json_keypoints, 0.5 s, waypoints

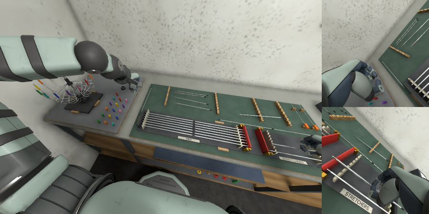R 392 -551 79, -11 12 -99, 98 -13 -13, 0, tips 15 32 90, 16 44 92, 6 37 60, -9 34 53. L 474 208 204, 0 0 -100, -100 0 0, 2, tips 14 -29 91, 15 -51 92, 5 -37 62, -8 -34 55. Base. Head 12 52. Camera 126 14 557, 60 13 -79, 21 -98 0
{"right": {"points": [405.2, -565.7, 197.0, 381.7, -550.2, 80.0, 401.4, -552.7, 77.4], "thumb": [14.7, 32.5, 90.4], "index": [15.7, 44.1, 92.2], "middle": [5.7, 36.6, 59.8], "ring": [-8.6, 34.1, 53.1]}, "left": {"points": [474.3, 208.5, 324.3, 462.9, 208.4, 204.3, 485.3, 208.4, 204.2], "thumb": [14.3, -28.7, 90.8], "index": [14.9, -50.8, 92.2], "middle": [5.5, -36.5, 61.9], "ring": [-8.3, -34.0, 55.2]}, "base": [0.0, 0.0, 0.000], "head": [0.210, 0.905]}

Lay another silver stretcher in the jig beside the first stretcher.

{"right": {"points": [404.6, -569.8, 197.8, 381.1, -554.8, 80.7, 400.8, -557.3, 78.1], "thumb": [14.8, 34.5, 89.5], "index": [15.9, 42.7, 91.4], "middle": [5.7, 36.6, 59.6], "ring": [-8.6, 34.1, 53.0]}, "left": {"points": [474.3, 208.9, 324.2, 462.9, 208.7, 204.2, 485.3, 208.7, 204.1], "thumb": [14.3, -28.8, 90.8], "index": [14.8, -50.8, 92.2], "middle": [5.5, -36.6, 62.0], "ring": [-8.3, -34.0, 55.3]}, "base": [0.0, -0.1, 0.000]}
